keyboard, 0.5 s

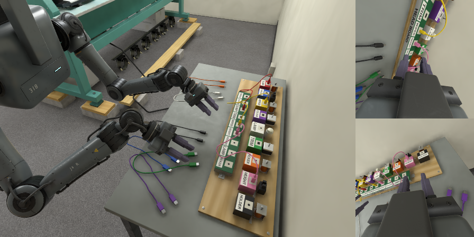R 30 554 410, 84 49 -25, -41 25 -87, 33. L 148 594 670, 72 64 -28, 65 -76 -6, 33. Base. Camera 734, 0 69 72, 100 0 0

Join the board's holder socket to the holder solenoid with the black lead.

R> d18 f16 w59 k8 q3 j5 L> a17 r8 w5 i43 e35 l20
